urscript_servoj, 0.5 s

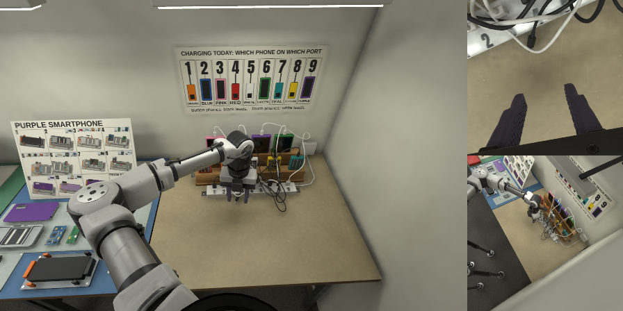R joints -48 81 97 105 -84 -89 -48, 698 -39 90, -11 2 -99, -17 -99 0, 46. Torso joints 689. Base. Head -3 44. Camera 252 -4 725, 72 -3 -69, -5 -100 0
servoj([-0.8422, 1.4127, 1.7010, 1.8293, -1.4701, -1.5620, -0.8291])
rq_move(148)
set_torso([0.689])
set_base([0.000, 0.000, 0.0000])
set_head([-0.0466, 0.7668])

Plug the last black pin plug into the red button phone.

servoj([-0.7983, 1.3566, 1.7662, 1.7095, -1.4188, -1.5087, -0.7699])
rq_move(155)
set_base([0.000, 0.000, -0.0002])
